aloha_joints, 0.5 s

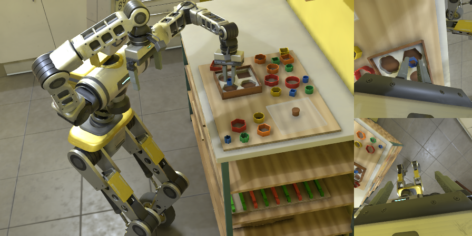R joints 160 28 -115 87 -31 107 -126, 315 -131 417, 0 0 -100, 0 -100 0, 110. L joints 118 94 -114 123 -84 90 -50, 317 375 79, 3 -12 -99, -98 -19 0, 22. Torso joints 336. Base. Camera 1130 -1105 1247, -47 63 -62, 85 52 -11
[2.065, 1.645, -1.981, 2.140, -1.464, 1.579, -0.875, 0.20, 2.800, 0.483, -2.011, 1.513, -0.537, 1.875, -2.194, 1.00, 0.336, 0.000, 0.000, 0.000]

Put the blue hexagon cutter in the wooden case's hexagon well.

[2.032, 1.658, -2.004, 2.128, -1.477, 1.523, -0.895, 0.17, 2.800, 0.483, -2.011, 1.514, -0.537, 1.875, -2.194, 1.00, 0.336, 0.000, 0.000, 0.000]
